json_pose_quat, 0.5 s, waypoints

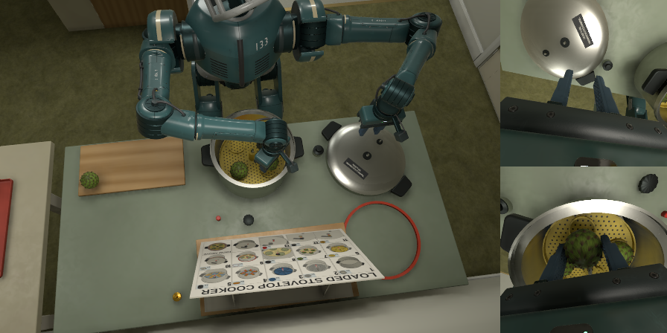R 396 61 942, 0 -1 -100, 70 -71 0, 53. L 361 359 1024, 0 0 -100, 1 -100 0, 34. Base. Camera 767 -54 1962, -33 5 -94, 12 99 1
{"right": {"position": [0.396, 0.061, 0.942], "rotation": [0.002, 0.926, 0.378, -0.002], "gripper": 0.053}, "left": {"position": [0.361, 0.359, 1.024], "rotation": [0.001, -1.000, -0.006, 0.000], "gripper": 0.034}, "base": [0.000, 0.000, 0.000]}

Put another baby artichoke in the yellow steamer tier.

{"right": {"position": [0.392, 0.061, 0.888], "rotation": [0.007, 0.926, 0.377, -0.003], "gripper": 0.045}}
